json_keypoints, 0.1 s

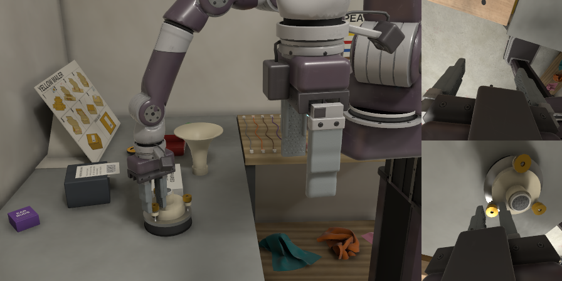R 476 -14 900, 1 0 -100, -83 -56 -1, 28. L 277 461 1195, -1 0 -100, 0 -100 0, 94. Base. Camera 416 905 1399, -7 -93 -36, -100 9 -3
{"right": {"points": [475.6, -14.3, 1020.4, 496.0, -0.6, 900.6, 456.6, -27.3, 900.3]}, "left": {"points": [277.6, 461.5, 1315.3, 276.8, 404.3, 1195.4, 276.8, 518.3, 1195.2]}, "base": [0.0, 0.0, 0.000]}

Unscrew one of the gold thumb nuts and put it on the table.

{"right": {"points": [475.3, -14.8, 1020.5, 499.9, -12.0, 900.7, 452.6, -16.2, 900.4]}, "left": {"points": [277.6, 461.4, 1315.4, 276.8, 404.2, 1195.5, 276.8, 518.2, 1195.3]}}
